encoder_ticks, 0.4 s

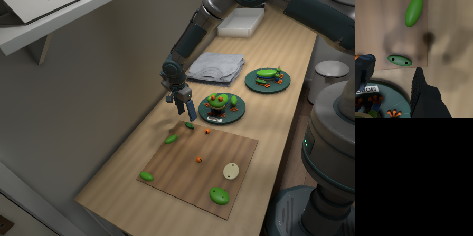R joints 1 52 86 -3 38 119, 675 -19 89, 6 -4 -100, 88 -46 7, 64. Torso joints 268. Base. Camera 302 673 748, 38 -65 -66, -92 -35 -18
2058,2642,3026,2010,2479,3405,64,268,0,0,2048

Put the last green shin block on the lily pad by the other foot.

2059,2662,3027,2007,2453,3410,64,268,0,0,2048
